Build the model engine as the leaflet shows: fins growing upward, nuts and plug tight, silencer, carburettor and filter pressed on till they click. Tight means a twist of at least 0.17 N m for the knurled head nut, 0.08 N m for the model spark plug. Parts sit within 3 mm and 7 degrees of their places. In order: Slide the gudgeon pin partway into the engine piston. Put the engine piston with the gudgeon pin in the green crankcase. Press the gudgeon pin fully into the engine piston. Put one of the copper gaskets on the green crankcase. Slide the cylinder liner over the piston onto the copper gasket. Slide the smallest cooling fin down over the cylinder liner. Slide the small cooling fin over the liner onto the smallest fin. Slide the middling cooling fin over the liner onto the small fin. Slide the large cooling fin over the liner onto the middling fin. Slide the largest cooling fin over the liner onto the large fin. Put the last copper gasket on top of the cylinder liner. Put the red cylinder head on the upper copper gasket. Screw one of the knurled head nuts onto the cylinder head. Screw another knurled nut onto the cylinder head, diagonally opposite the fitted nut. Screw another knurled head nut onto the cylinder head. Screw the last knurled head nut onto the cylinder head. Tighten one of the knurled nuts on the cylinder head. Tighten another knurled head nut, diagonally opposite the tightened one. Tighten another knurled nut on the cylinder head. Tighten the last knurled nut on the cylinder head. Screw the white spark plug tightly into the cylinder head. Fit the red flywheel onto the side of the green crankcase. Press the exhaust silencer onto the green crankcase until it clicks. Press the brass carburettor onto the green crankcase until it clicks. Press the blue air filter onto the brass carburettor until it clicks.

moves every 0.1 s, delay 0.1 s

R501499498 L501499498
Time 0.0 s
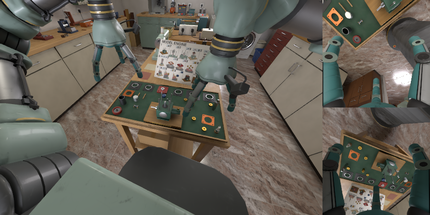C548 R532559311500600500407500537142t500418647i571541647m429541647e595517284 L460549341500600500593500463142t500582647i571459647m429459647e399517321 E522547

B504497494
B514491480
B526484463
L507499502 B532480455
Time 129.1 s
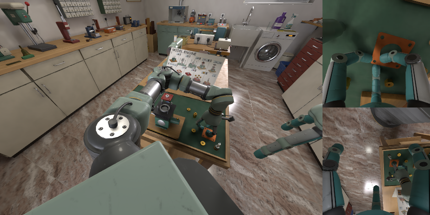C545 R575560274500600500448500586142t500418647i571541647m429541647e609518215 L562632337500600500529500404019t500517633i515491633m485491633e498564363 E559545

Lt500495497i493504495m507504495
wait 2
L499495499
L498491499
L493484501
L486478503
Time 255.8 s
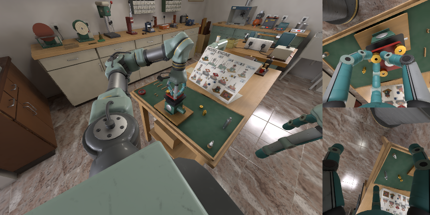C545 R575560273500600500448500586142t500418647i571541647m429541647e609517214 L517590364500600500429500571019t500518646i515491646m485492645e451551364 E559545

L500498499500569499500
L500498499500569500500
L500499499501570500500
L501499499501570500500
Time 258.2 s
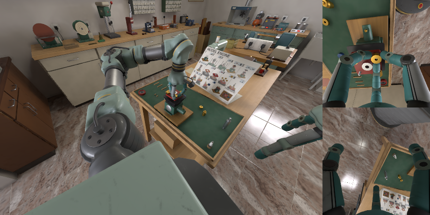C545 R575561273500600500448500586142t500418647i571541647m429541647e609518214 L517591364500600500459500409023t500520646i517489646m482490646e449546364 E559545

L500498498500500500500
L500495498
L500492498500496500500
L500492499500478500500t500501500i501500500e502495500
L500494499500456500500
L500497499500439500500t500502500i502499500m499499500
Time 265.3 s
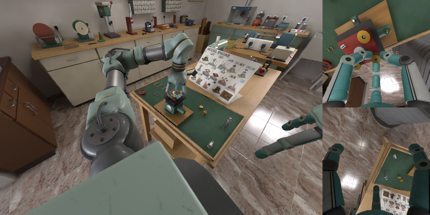C545 R575560273500600500448500586142t500418647i571541647m429541647e609518214 L517591364500600500566500425018t500516646i515491646m485491646e449547364 E559545

L499499499500570500500e499494499
L499499499500570500500
L499499499500567500500t500493497i490506495m511506494
L500499499500548500500t500498499i496502498m504502498
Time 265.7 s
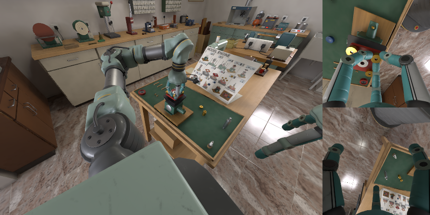C545 R575560273500600500448500586142t500418647i571541647m429541647e609518214 L517590364500600500491500400018t500517646i515492646m485491646e449546364 E559545

L500499499500526500500t500501500i501500500m499499500
Lt500502500i502499500m498498500
Lt500503500i503499500m498498500
Li502499500m498498500
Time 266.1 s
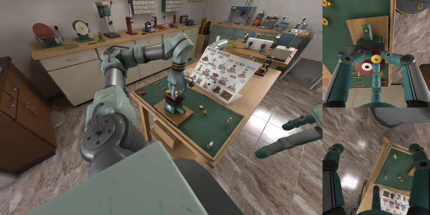C545 R575560273500600500448500586142t500418647i571541647m429541647e609518214 L517591364500600500460500408023t500520646i517490646m483490646e449545364 E559545

L499498498i502499500
Lt500501500
Lt500501500i501499500m499500500
L500495498t500501500
L500492499500496500500
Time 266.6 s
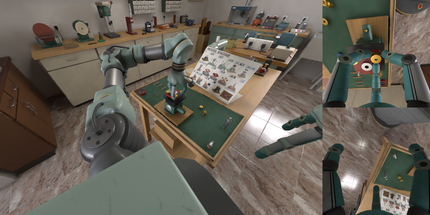C545 R575560273500600500448500586142t500418647i571541647m429541647e609518214 L517590364500600500460500408027t500522646i519489646m481489646e448545364 E559545

L500492499500478500500
L500495499500456500500
L500497498500439500500
L500499498500432500500
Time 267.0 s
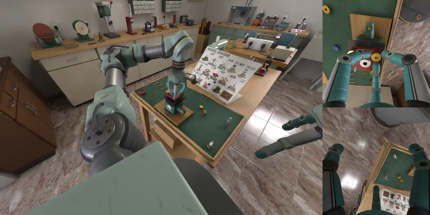C545 R575560273500600500448500586142t500418647i571541647m429541647e609518214 L517589364500600500488500401028t500522646i519489646m481489646e449545364 E559545

L500498499501430500500
L500499499501430500500
L500498499501430500500
L500499499500430499500
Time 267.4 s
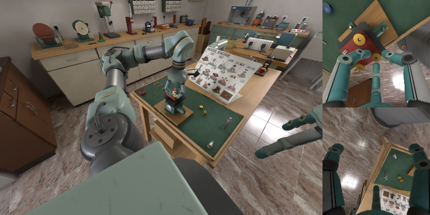C545 R575560273500600500448500586142t500418647i571541647m429541647e609518214 L517589364500600500571500429028t500522646i519489646m481489646e449546364 E559545

L500498499500430499500
L499498499500430500500
L499498499500430500500
L500499499500430500500e504502501
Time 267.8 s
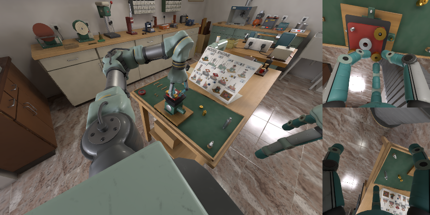C545 R575560273500600500448500586142t500418647i571541647m429541647e609518214 L517589364500600500600500503028t500522646i519489646m481489646e450548364 E559545

L500499499500429500500
L500499499500429500500
L499498499500430500500
L499498499500430500500
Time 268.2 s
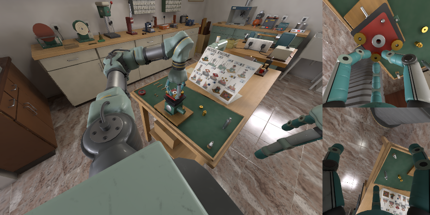C545 R575560273500600500448500586142t500418647i571541647m429541647e609518214 L517589365500600500574500568028t500522646i519489646m481489646e450549364 E559545

L499498498500430500500
L499499498500430500500
L499499498500430500500
L499499499500430500500
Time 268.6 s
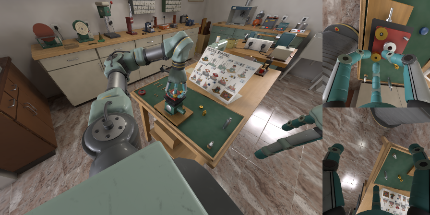C545 R575560273500600500448500586142t500418647i571541647m429541647e609518214 L517589364500600500502500600028t500522646i519489646m481489646e450550364 E559545

L500498499500430500500
L500498498500430500500
L500498498500430500500e503504502
L499499498500430500500
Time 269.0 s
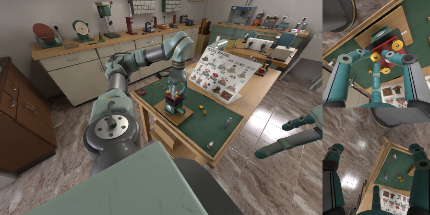C545 R575560273500600500448500586142t500418647i571541647m429541647e609518214 L517589365500600500422500563028t500522646i519489646m481489646e451553364 E559545

L499499498500430500500
L499499498500430500500
L500498498500430500500
L500498498500433500500
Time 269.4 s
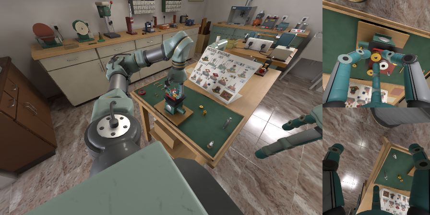C545 R575560273500600500448500586142t500418647i571541647m429541647e609518214 L517589364500600500401500487028t500522646i519489646m481489646e451554365 E559545

L500498498500452500500
L499499498500474500500
hold
hold
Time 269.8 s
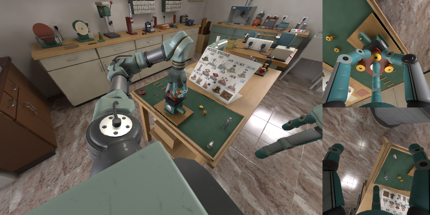C545 R575560273500600500448500586142t500418647i571541647m429541647e609518214 L517589364500600500415500447028t500522646i519489646m481489646e452555365 E559545

L500498499
hold
L500500499
L500503498
L500504498t500496500i497502500m503502500
Li496502500m504502500
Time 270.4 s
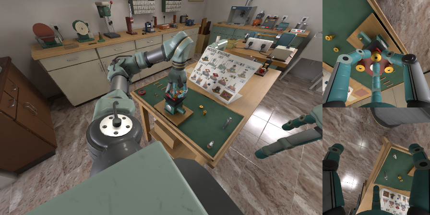C545 R575560273500600500448500586142t500418647i571541647m429541647e609518214 L517589364500600500415500447028t500522646i519489646m481489646e452556365 E559545

L500501499t500496500i496502500
Lt500496500i496503500m499499500
Lt500499499i498501499m502501499
Lt500495497i493504496m507504497
Lt500491495i488507493m512507494
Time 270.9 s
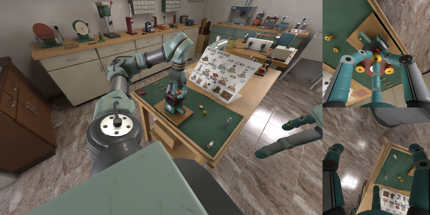C545 R575560273500600500448500586142t500418647i571541647m429541647e609518214 L517590364500600500415500447020t500518647i516491647m484491646e452556365 E559545

Lt500490496i487508493m513507494
L500499499500504500500t500490496
L500499499500522500500
L500499499500544500500
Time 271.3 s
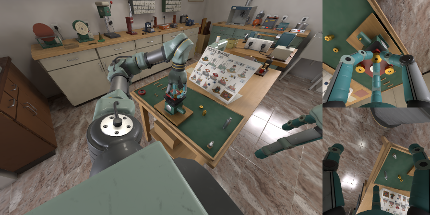C545 R575560273500600500448500586142t500418647i571541647m429541647e609518214 L517590364500600500415500448018t500517646i515491646m485492645e452556365 E559545

L500499499500561500500i488507494
L500499499500568500500
L500499499500570500500
L500499499500570500500
